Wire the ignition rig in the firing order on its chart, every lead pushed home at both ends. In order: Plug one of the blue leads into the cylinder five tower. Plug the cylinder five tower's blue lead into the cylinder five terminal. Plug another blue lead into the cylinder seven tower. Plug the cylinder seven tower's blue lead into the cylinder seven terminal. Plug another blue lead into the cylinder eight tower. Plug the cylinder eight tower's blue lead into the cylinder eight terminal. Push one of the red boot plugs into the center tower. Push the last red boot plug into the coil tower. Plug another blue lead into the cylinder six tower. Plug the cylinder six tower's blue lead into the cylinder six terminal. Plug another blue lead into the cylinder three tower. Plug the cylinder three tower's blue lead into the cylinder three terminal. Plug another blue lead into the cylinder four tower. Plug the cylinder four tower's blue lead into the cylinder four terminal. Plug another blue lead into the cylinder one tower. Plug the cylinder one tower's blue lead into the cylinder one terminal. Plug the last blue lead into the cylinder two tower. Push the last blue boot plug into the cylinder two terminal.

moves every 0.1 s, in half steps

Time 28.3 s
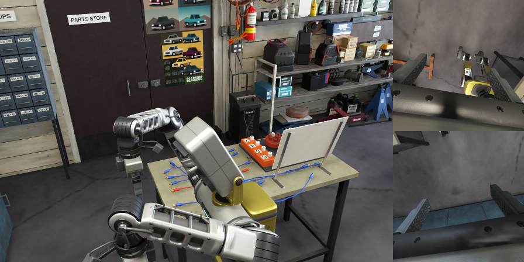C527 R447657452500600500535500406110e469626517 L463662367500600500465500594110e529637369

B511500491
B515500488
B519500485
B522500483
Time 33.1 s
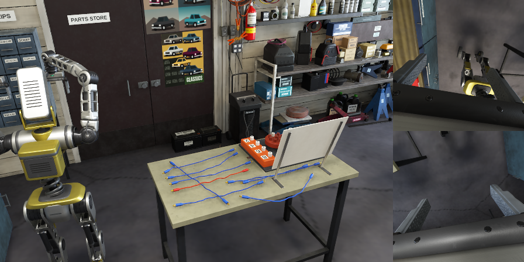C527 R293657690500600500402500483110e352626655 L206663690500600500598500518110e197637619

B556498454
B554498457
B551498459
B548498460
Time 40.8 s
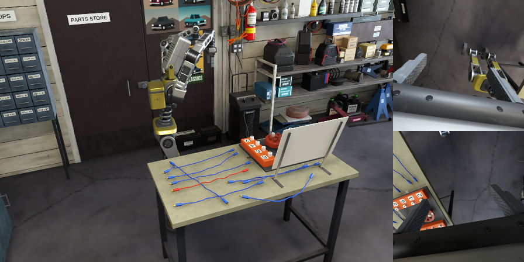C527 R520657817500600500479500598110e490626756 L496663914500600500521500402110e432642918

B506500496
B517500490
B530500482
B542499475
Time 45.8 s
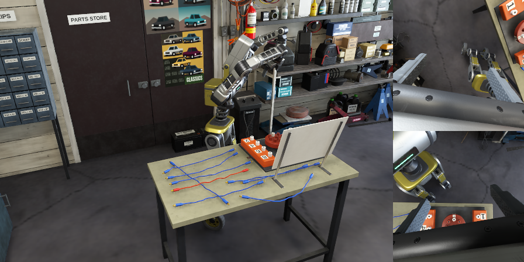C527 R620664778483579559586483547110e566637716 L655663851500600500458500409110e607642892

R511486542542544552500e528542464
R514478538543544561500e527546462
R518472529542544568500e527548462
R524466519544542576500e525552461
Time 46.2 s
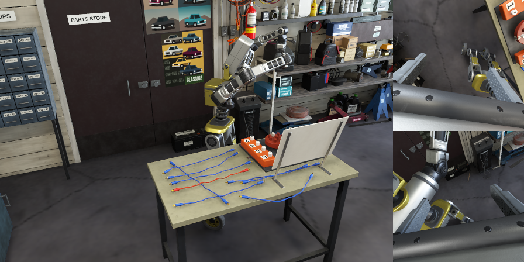C527 R624658785478546586597518516110e572646708 L655663851500600500458500409110e607642892

R531462510544538585500e523558462
R540458498544534592500e521560463
R549458485546530600500e516564462
R554462470547522607500e512566464
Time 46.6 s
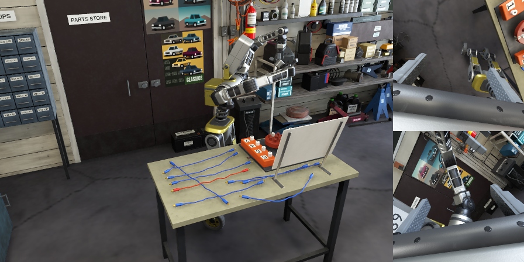C527 R633650784485498599565575511110e576659700 L655663851500600500458500409110e607642892

R563468456549516610500e511570466
R572478444550508612500e505570468
R577490433554500614500e502572470
R580504422556494615500e498572471
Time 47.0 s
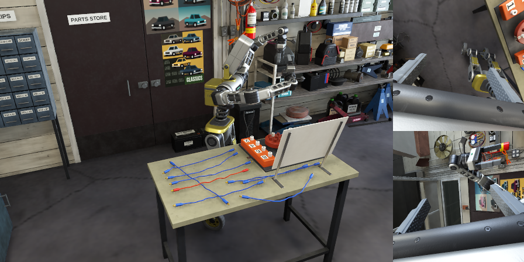C527 R649646771509457590491589544110e578674693 L655663851500600500458500409110e607642892

R583520414560488613500e495572475
R583536406565484610500e489572476
R584554399569482610500e486570478
R584570388575482607500e476564477
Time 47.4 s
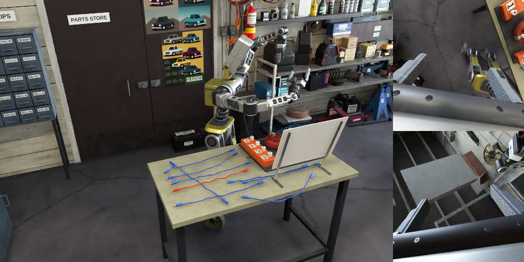C527 R667655750546440565431523569110e575689688 L655663851500600500458500409110e607642892

R585588372580486604500e472560479
R581608353584492604500e461552475
R571632338590498601500e453550476
R550648333592504598500e448542476
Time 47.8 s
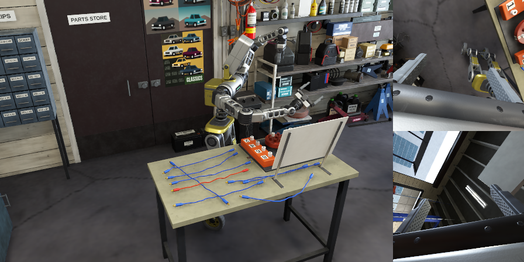C527 R683680717585458533447430548110e567701683 L655663851500600500458500409110e607642892

R524656343594506592500e446532477
R498658362594508585500
R477652383594510576500
R459642404589512567500
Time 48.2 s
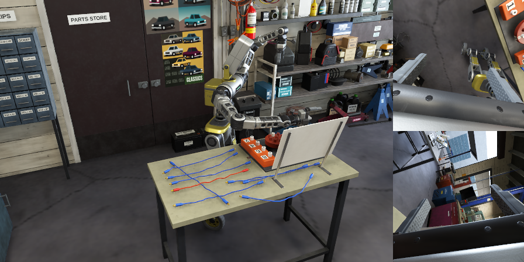C527 R681714689599502512504401485110e556707678 L655663851500600500458500409110e607642892

R446632422586512560500
R440616440583514555500
R437600455577514549500e459508493
R434584468570514544500e460510494
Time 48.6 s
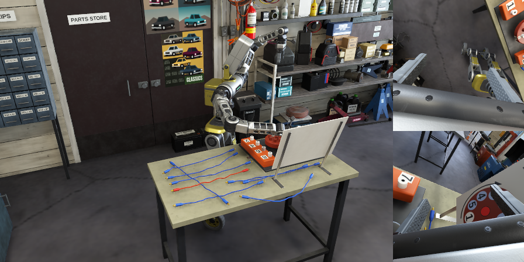C527 R667738677593533513533435431110e546710676 L655663851500600500458500409110e607642892

R436570478564512538500
R440554487557512533500
R448542492549510528500
R454534495541508525500
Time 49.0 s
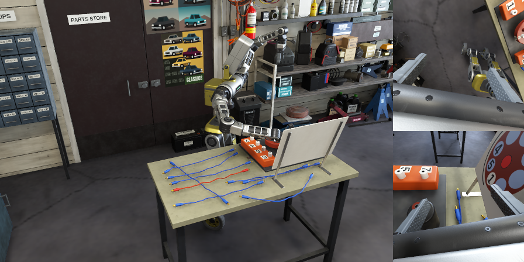C527 R655749675585547523536478410110e539711675 L655663851500600500458500409110e607642892

R461524496534508520500
R470518500527506515500
R478512501520504512500
R487506501513502507500
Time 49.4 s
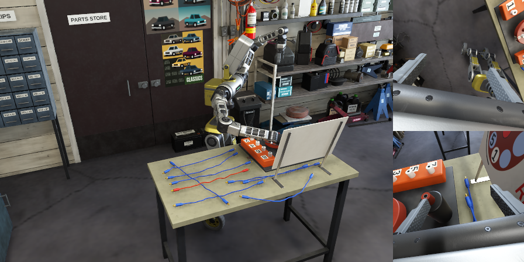C527 R649752674581551529534499406110e535710675 L655663851500600500458500409110e607642892

R494504501
hold
R500500500
hold
R500500500500500500460
R512504500500500500460
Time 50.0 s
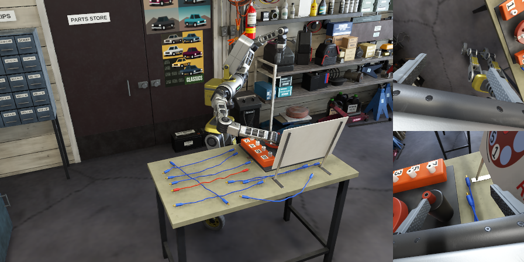C527 R648753675581551529534500406110e535711675 L655663851500600500458500409110e607642892

R528512501500500500460
R548524504498500501466
R561534503
R564542504
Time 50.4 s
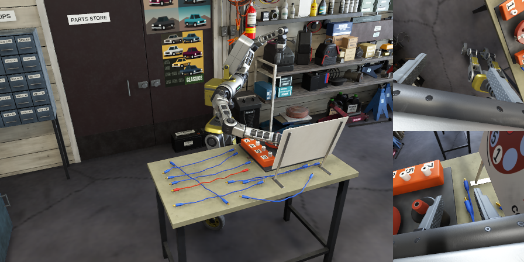C527 R657757675581551529534500406046e545714677 L655663851500600500458500409110e607642892

R556550501
R538552502
R516548500
R504532500
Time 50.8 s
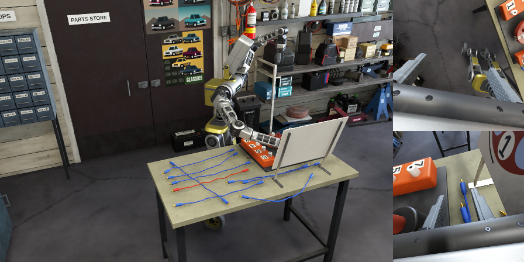C527 R666768675581551529534500406046e556721682 L655663851500600500458500409110e607642892

R500514500
hold
hold
R499502498500502500477
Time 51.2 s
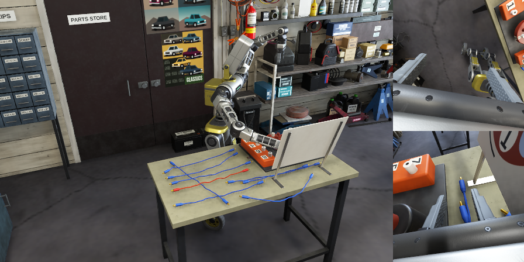C527 R666770675581551529534500406046e556723683 L655663851500600500458500409110e607642892

R499522498
R500544500501502502500
R501552502502504499500
R500550500
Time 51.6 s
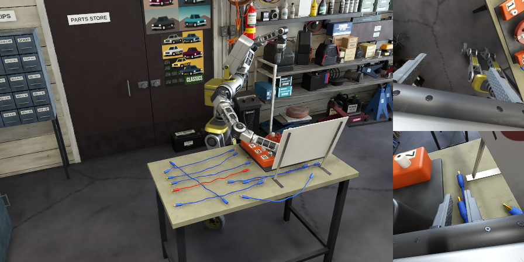C527 R666777675581551527532500405023e557727686 L655663851500600500458500409110e607642892

R498542501500502500500
R500532500500502500500
R500526500
R500520500
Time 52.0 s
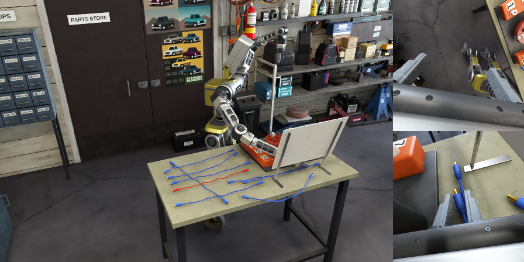C527 R666784675582551526530500405023e560731689 L655663851500600500458500409110e607642892

R500512500
hold
hold
R500502500500500500477
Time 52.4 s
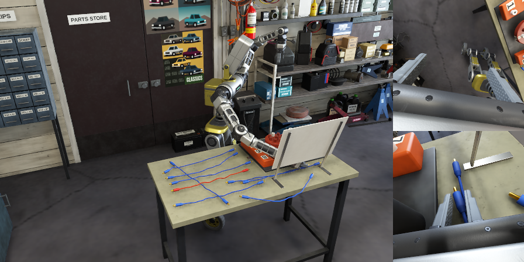C527 R666786675582551526530500405023e560732690 L655663851500600500458500409110e607642892

hold
hold
hold
R498496501
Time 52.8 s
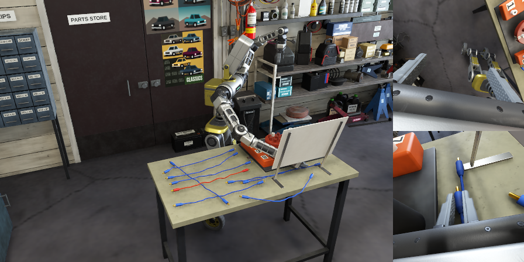C527 R666786675582551526530500405015e560732690 L655663851500600500458500409110e607642892

R495476498
R490448499
R485420497
R476408497e450440454
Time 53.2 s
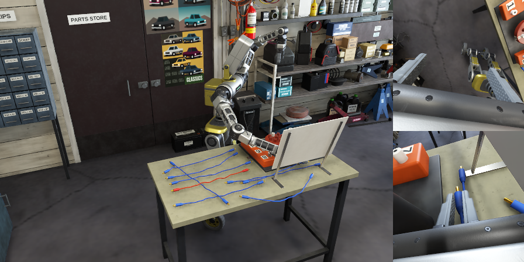C527 R664776675582551526530500405015e554727684 L655663851500600500458500409110e607642892

R459410495496496500500
R445422491491492500500
R443444492484484500500
R448466492477478499500
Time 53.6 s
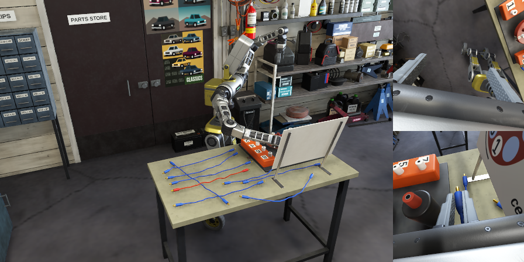C527 R653760674581553527536493407015e541715676 L655663851500600500458500409110e607642892

R450480491471476497500
R448488492471474497500
R446494493471474497500
R451498495474476498500
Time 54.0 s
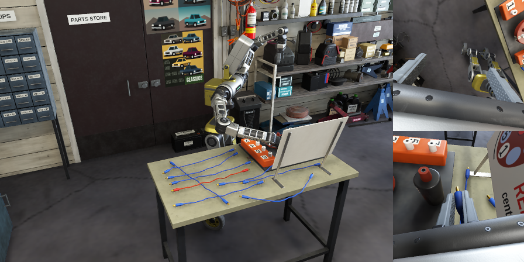C527 R642757672576558530552473419015e532711675 L655663851500600500458500409110e607642892

R471498497484484500500
R490498499
hold
R500500500
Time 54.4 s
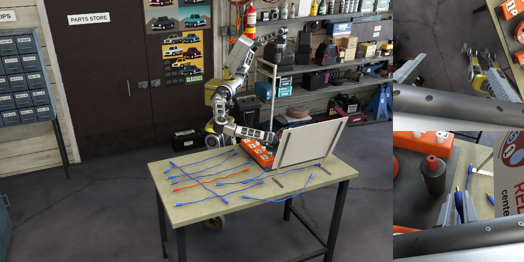C527 R638756672574560531557468425015e529710675 L655663851500600500458500409110e607642892

R499500503499498498500
R490498515489490497500
R480496529477482496500
R474496535472478495500
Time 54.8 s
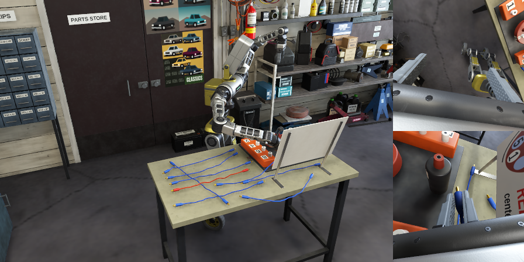C527 R636756675573561531562460432015e527709675 L655663851500600500458500409110e607642892

R474494535472476495500
R475496534472474495500
R475496534472474495500
R474494532474474494500
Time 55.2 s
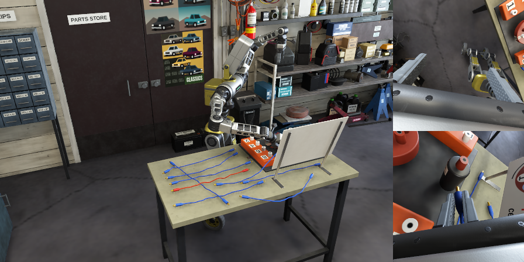C527 R631755681570564531569447451015e521706675 L655663851500600500458500409110e607642892

R475494534474472494500
R475494534474472494500
R475494534474474494500
R474494532474474494500
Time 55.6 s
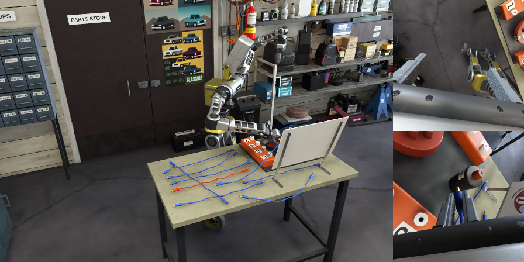C527 R625754689567567531574435481015e517704675 L655663851500600500458500409110e607642892

R474496532474472494500
R474496532474472494500
R476496531474472494500
R476494531477472495500
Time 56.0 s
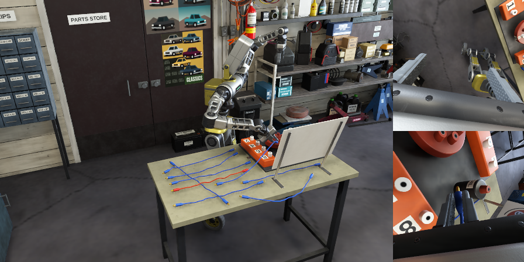C527 R619753696564571531572431510015e513702675 L655663851500600500458500409110e607642892

R475494534477472495500
R474494532477470495500
R474496532476470493500
R474496532476470493500
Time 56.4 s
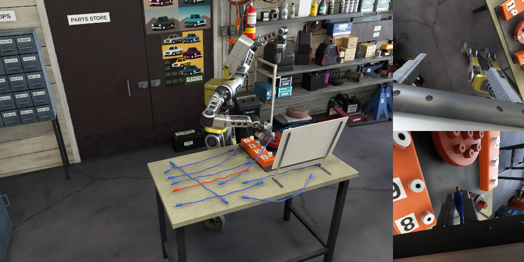C527 R614751704560573531563432537015e510700676 L655663851500600500458500409110e607642892

R474496532477470495500
R476494531477470495500
R476494531478470494500
R477494533478470494500
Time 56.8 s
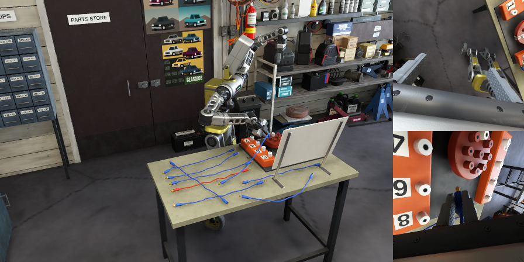C527 R609750711557576531549438562015e508698677 L655663851500600500458500409110e607642892

R478494535478470494500
R483494535479470495500
R485496535479470495500
R491498537478468494500
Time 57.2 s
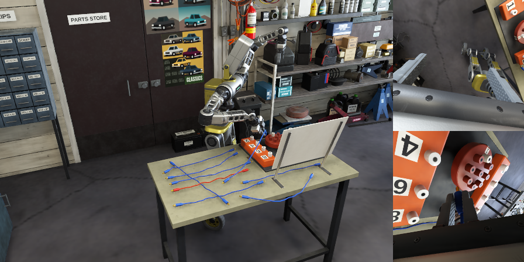C527 R605749718553579531530448580015e508698677 L655663851500600500458500409110e607642892

R496498539478468494500
R503498539479468495500
R509500538481468494500e544518492
R517502536481468494500e549514489
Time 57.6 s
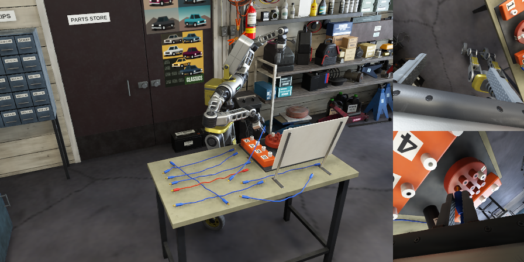C527 R605749726549582531507461592015e515702675 L655663851500600500458500409110e607642892

R523502533481468494500e554520491
R527504529481468494500e559524495
R528506526483468493500
R531504524483466493500
